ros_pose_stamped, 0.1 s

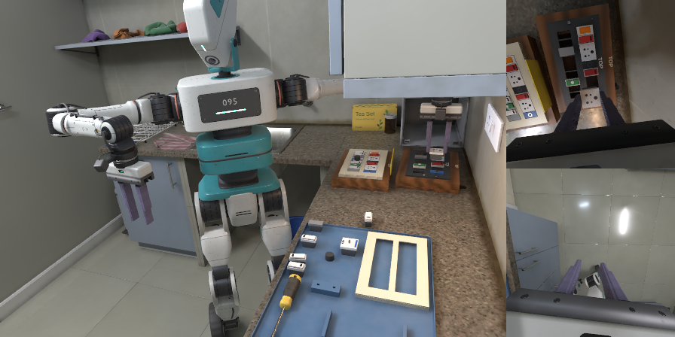R 419 -301 174, 0 0 -100, -61 -79 0, 46. L 188 727 136, 1 -1 -100, 55 83 0, 44. Base. Camera 1340 -58 666, -92 8 -39, 14 98 -11
right_pose: {position: {x: 0.4195, y: -0.3012, z: 0.1740}, orientation: {x: -0.947, y: 0.320, z: 0.001, w: 0.001}}
right_gripper: {position: 0.0456}
left_pose: {position: {x: 0.1883, y: 0.7269, z: 0.1357}, orientation: {x: 0.290, y: 0.957, z: -0.004, w: 0.005}}
left_gripper: {position: 0.0438}
base: {forward: 0.0000, left: 0.0000, turn_left: 0.000}

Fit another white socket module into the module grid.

right_pose: {position: {x: 0.4196, y: -0.3013, z: 0.1742}, orientation: {x: -0.947, y: 0.320, z: 0.001, w: 0.001}}
left_pose: {position: {x: 0.1772, y: 0.7432, z: 0.1147}, orientation: {x: 0.291, y: 0.957, z: 0.002, w: 0.003}}
left_gripper: {position: 0.0338}
